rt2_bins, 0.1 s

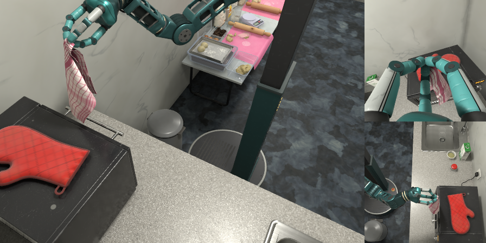R 325 646 1452, 9 97 -23, 69 -22 -69, 1, tips 0 -9 152, 8 4 153, -8 5 153. Camera -203 1060 1872, 29 -57 -77, -88 -48 2

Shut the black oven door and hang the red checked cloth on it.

0 129 132 127 129 127 128 205 128 128 128 128 128 128 128 128 128
